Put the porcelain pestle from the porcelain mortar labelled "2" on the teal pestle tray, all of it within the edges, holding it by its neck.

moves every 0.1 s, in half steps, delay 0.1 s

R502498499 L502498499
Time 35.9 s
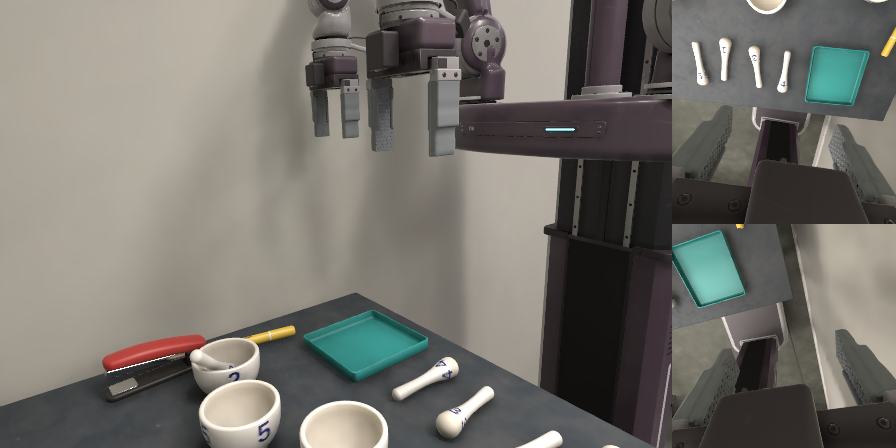C514 R500511456501600501450500587094e540398468 L520512378501600500450500587094e570406386

R496504489498498501500
R485512472497492503500
R473520452494486507500
R465528436490482508500
R459536426488480509500
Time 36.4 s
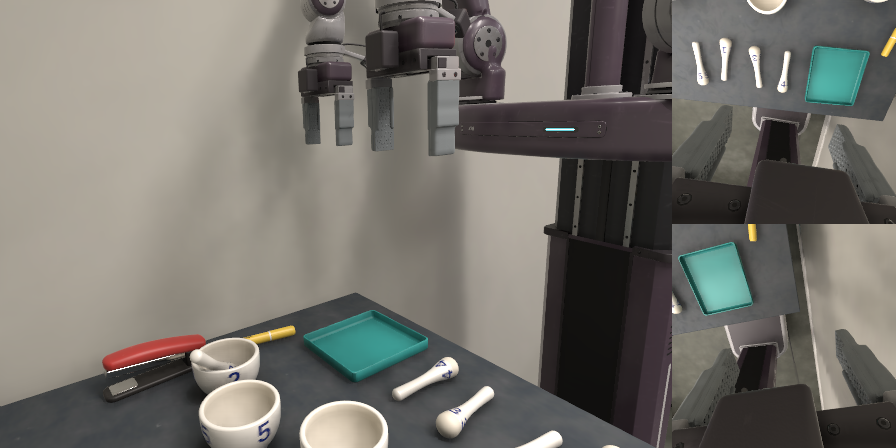C514 R494515446498600496442502581094e533402463 L520512378501600500450500587094e570406386

R455542421488478509500
R453544417488478509500
R451546418487478511485
R452548420485476512500
R455550421485476512472
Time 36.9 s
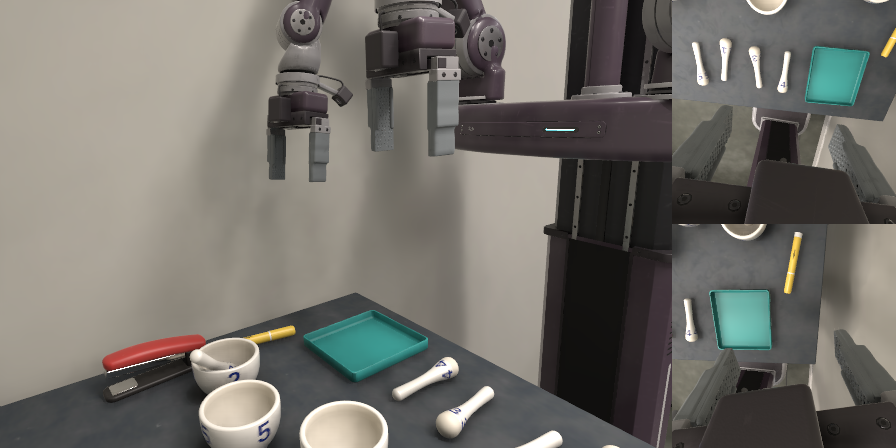C514 R481529424492599485426504567079e519414451 L520512378501600500450500587094e570406386

R455550421487476511500
R455552421487478509485
R457554422487478509500
R458556424487476511485
R458556424485476512500
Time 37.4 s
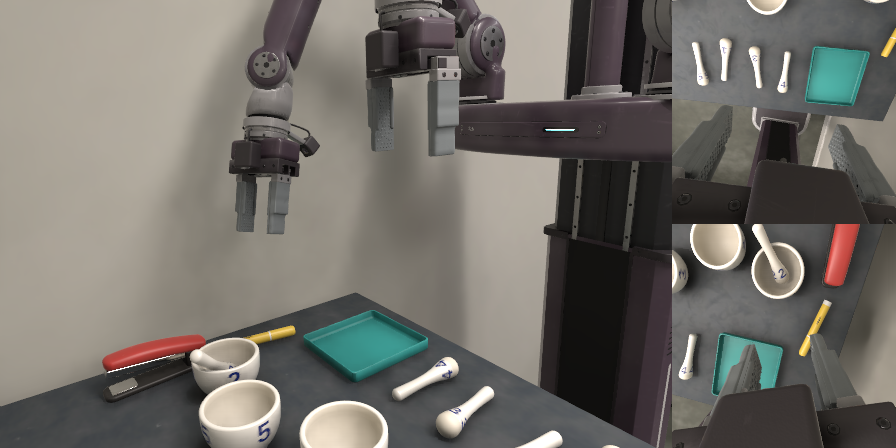C514 R469544402489595472413504549034e509433440 L520512378501600500450500587094e570406386

R459558426485478512500
R463558431487478511500
R467554438488480509500
R474546450488484509500
R483536462490486508500
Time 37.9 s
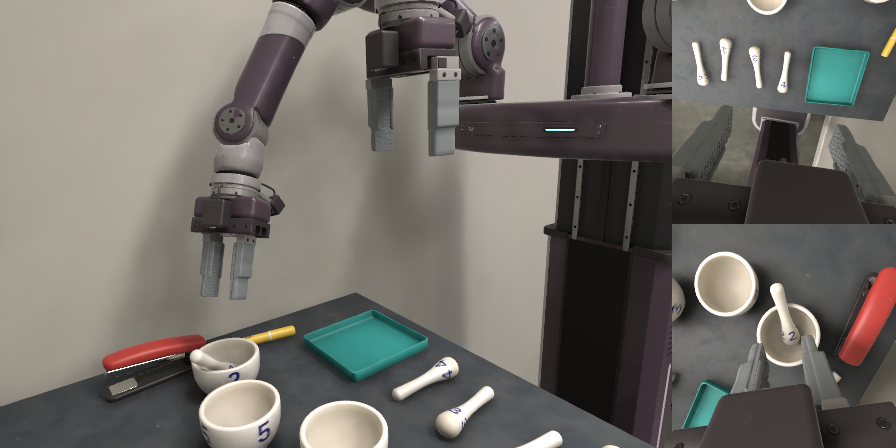C514 R459560385489591461405501531034e503455433 L520512378501600500450500587094e570406386

R491522476
R496508491497498503500
hold
hold
hold
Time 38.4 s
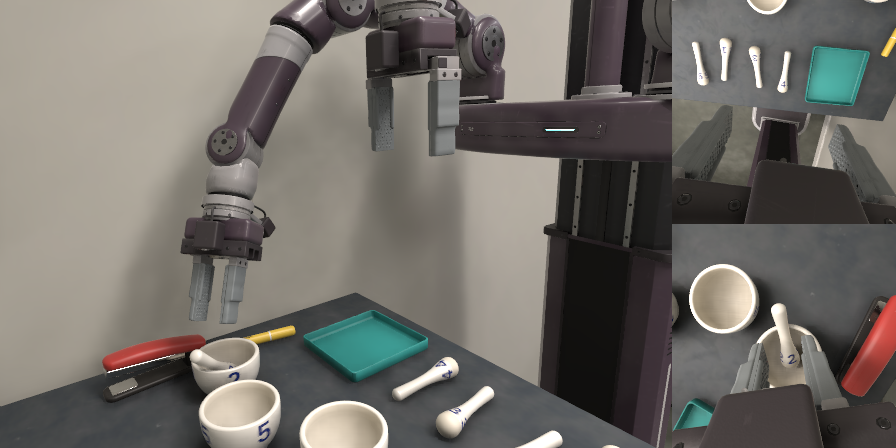C514 R458563382488590458404500527034e502460432 L520512378501600500450500587094e570406386

hold
hold
R503496501
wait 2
R502502499
R499518487
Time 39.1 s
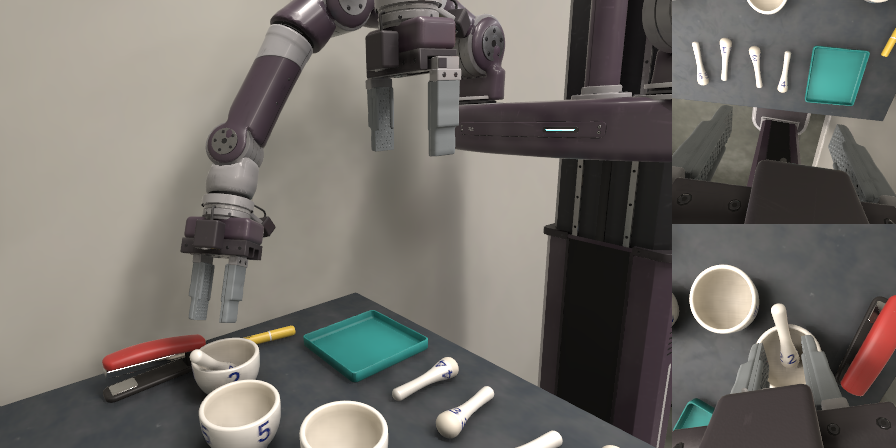C514 R457563382488590458404500527034e502460432 L520512378501600500450500587094e570406386

R500536477
R499542475498500501500
R498540477
R498526484
R499514492
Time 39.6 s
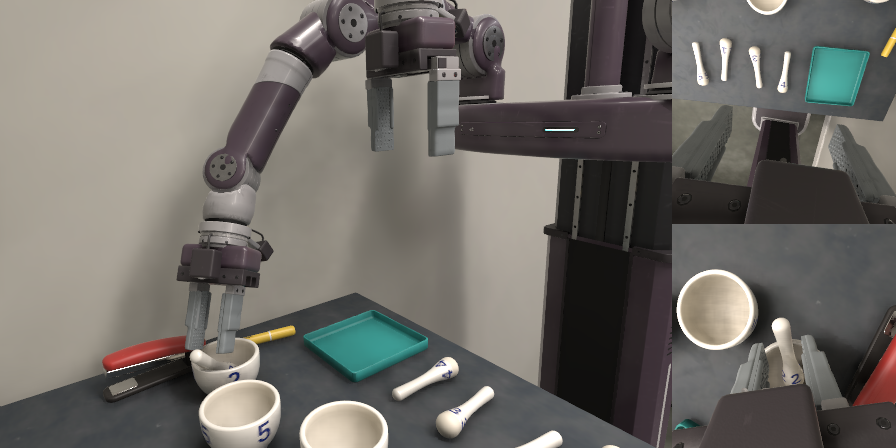C514 R457573376488590458404500527034e502472429 L520512378501600500450500587094e570406386

R501504497
hold
hold
R503500501500500500466
hold
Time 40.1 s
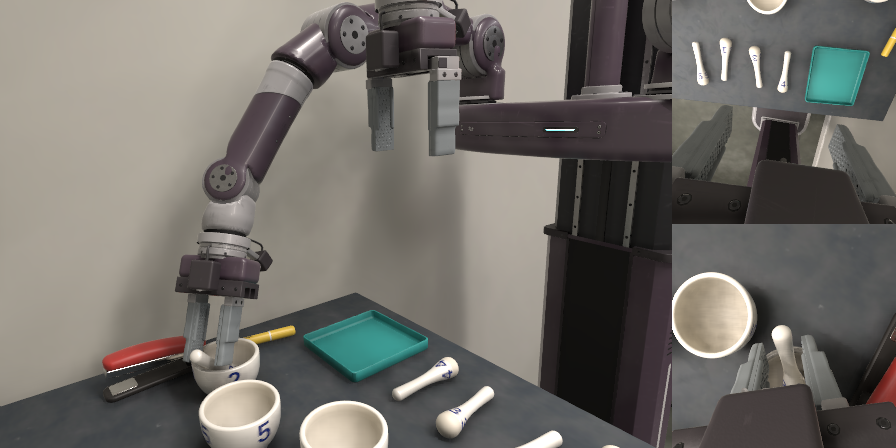C514 R456574375488590457404500527034e502473429 L520512378501600500450500587094e570406386

hold
hold
hold
hold
hold
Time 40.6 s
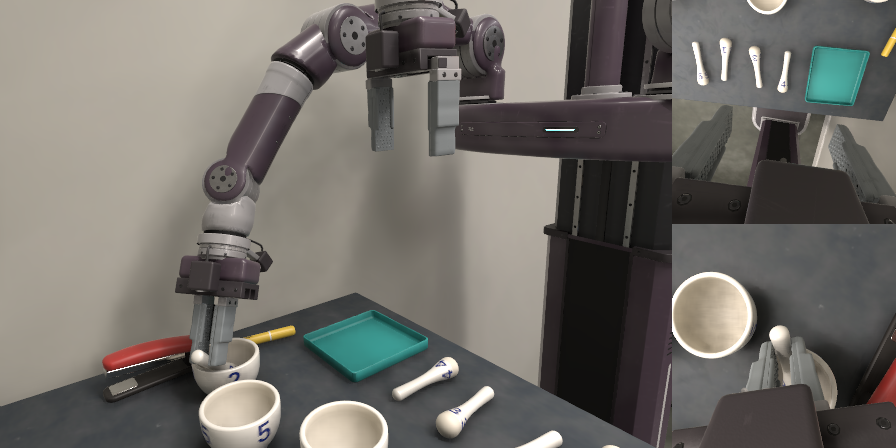C514 R456575375488590457404500527014e502473429 L520512378501600500450500587094e570406386

hold
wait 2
R501474502502500499500
R503450501505504496500
R509432501513508491500
R517422506521510488500
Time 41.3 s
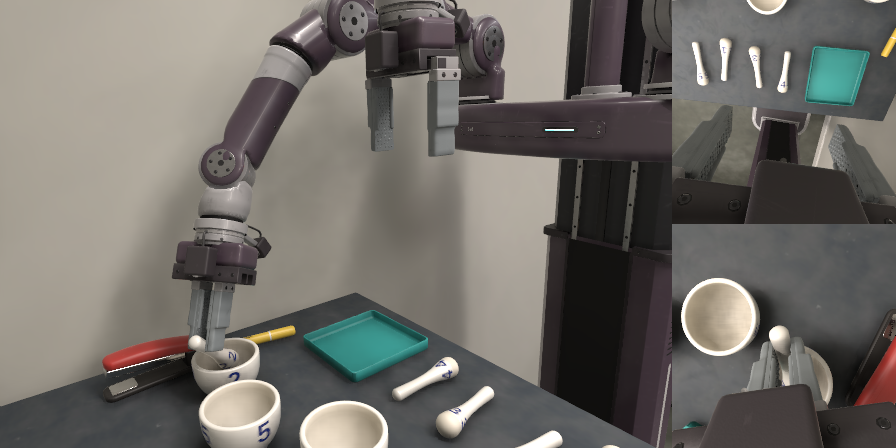C514 R457566375490592462405502530014e502465428 L520512378501600500450500587094e570406386

R533420519527514485500
R550428530530516484500
R569450540532516483500
R580472546530516484500
R586496550530516482500
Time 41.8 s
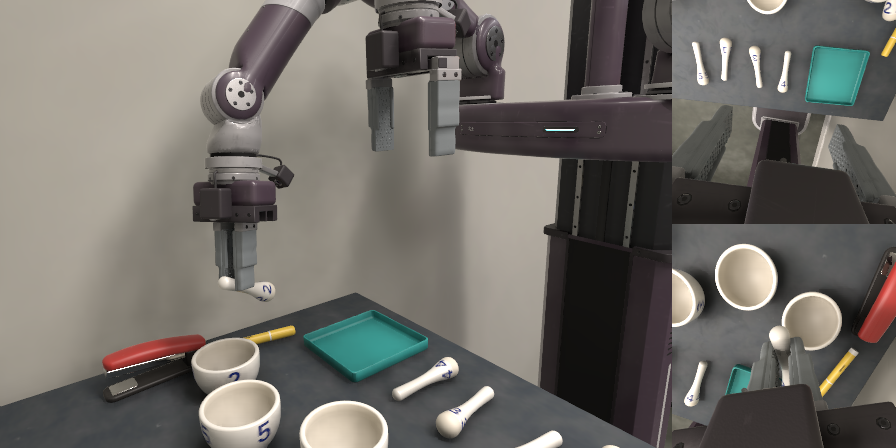C514 R471551384499599488411505545014e509447425 L520512378501600500450500587094e570406386

R587516554531516481500
R589534553531516481500
R586546550530516482500
R580558551530516482500
R572566547528516485500
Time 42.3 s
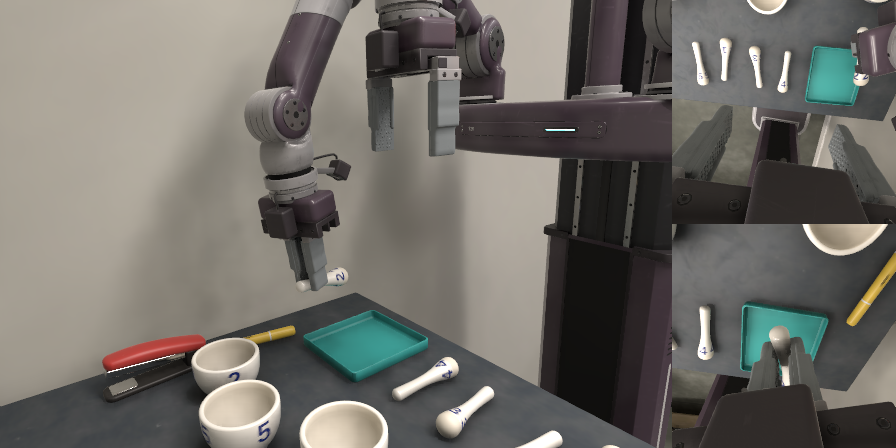C514 R494561398515598515419504559014e513450420 L520512378501600500450500587094e570406386

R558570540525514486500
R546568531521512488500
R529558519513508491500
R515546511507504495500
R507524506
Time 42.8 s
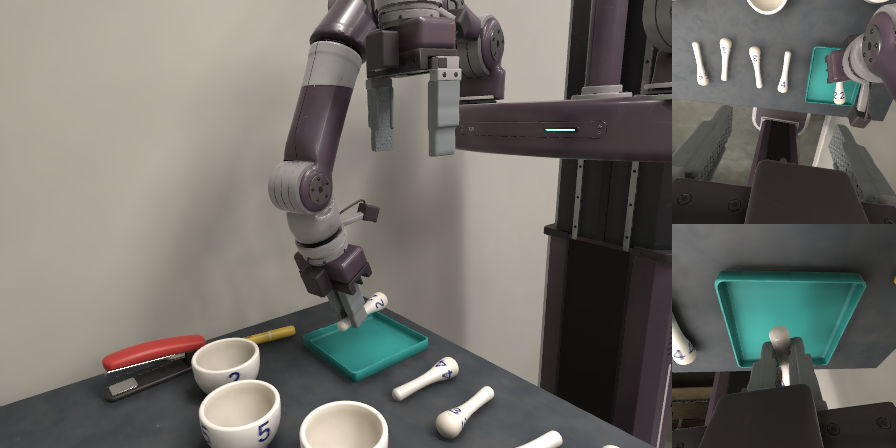C514 R504578405527592529426500567014e513467416 L520512378501600500450500587094e570406386

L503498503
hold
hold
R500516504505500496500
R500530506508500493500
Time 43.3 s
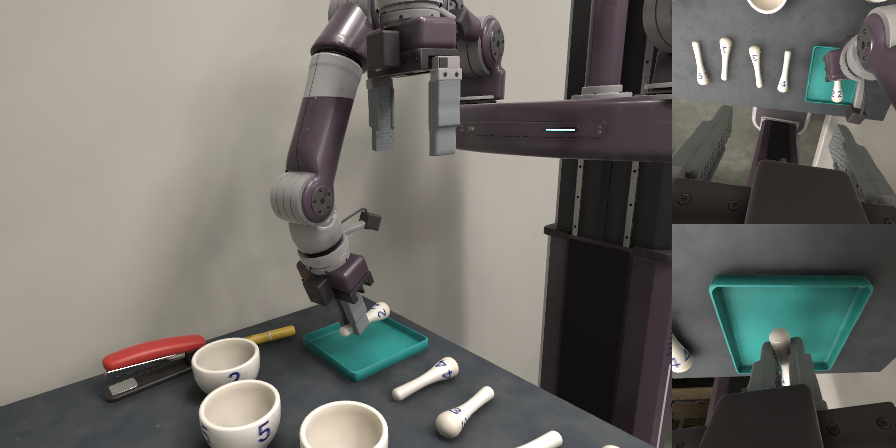C514 R504580405528591531426500567014e513470416 L521512378501600500450500587094e570406386

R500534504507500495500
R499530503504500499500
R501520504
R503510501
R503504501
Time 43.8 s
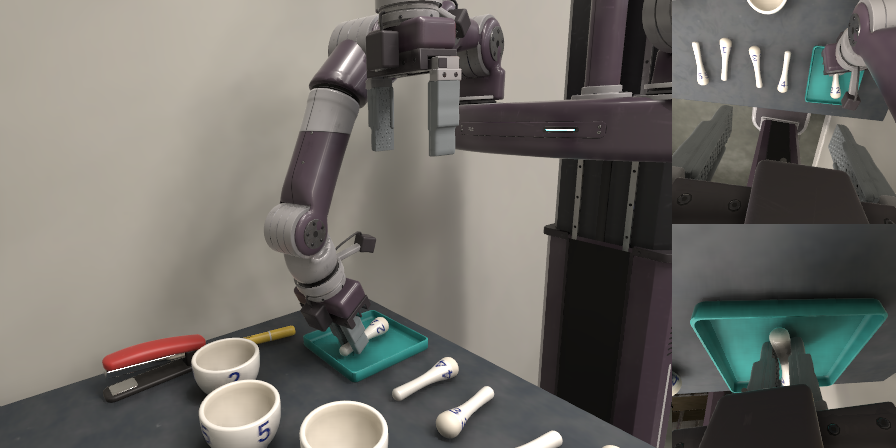C514 R504588406530589534426500567014e513480416 L521512378501600500450500587094e570406386

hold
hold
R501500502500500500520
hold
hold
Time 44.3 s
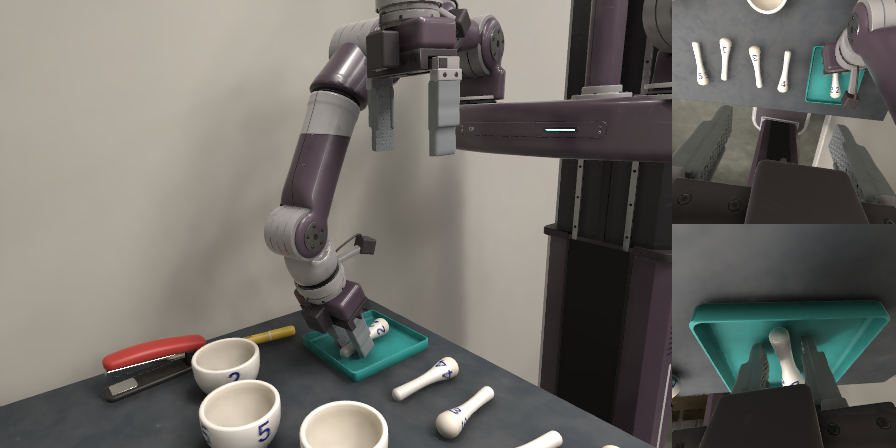C514 R504588406530589534426500567034e513481416 L521512378501600500450500587094e570406386

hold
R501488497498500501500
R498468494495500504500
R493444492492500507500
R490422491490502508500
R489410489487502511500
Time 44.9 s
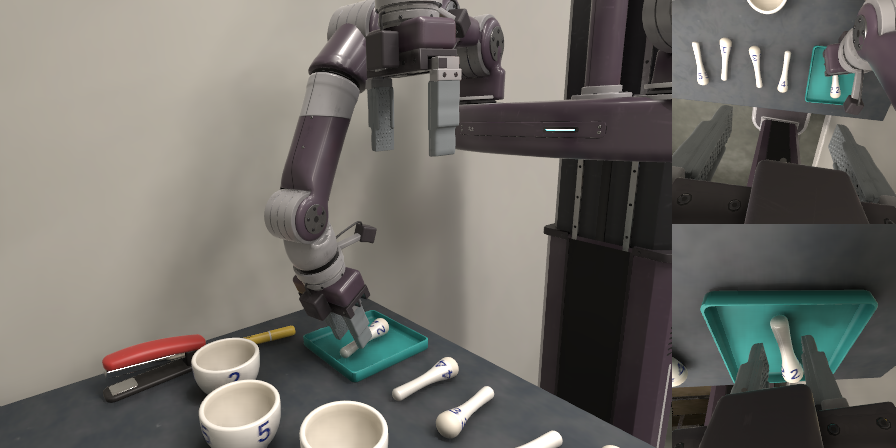C514 R503579405527592530426500567034e513467417 L520512378501600500450500587094e570406386

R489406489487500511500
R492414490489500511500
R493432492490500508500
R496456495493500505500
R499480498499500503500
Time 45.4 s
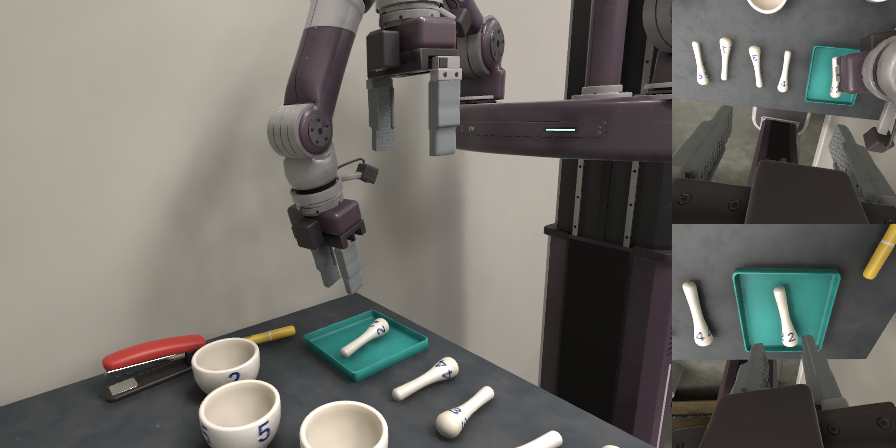C514 R500558402518597519426501567034e516445421 L521512378501600500450500587094e570406386

hold
hold
hold
hold
hold
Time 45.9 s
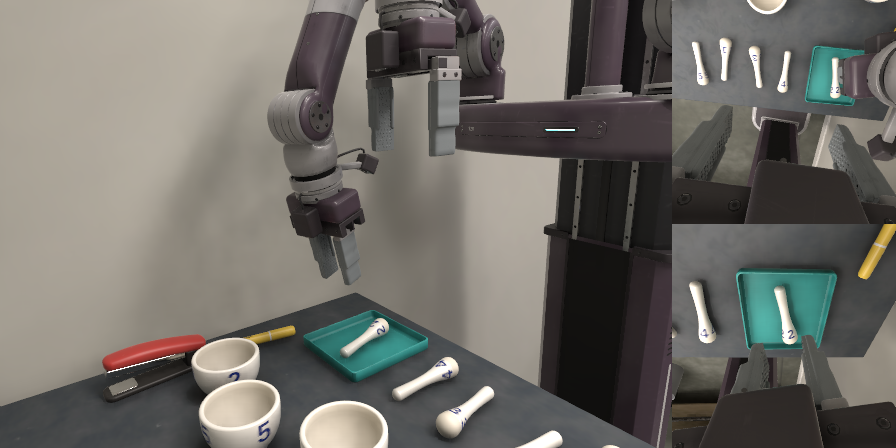C514 R500557402517597519426500568034e516445421 L521512378501600500450500587094e570406386

hold
hold
hold
hold
hold
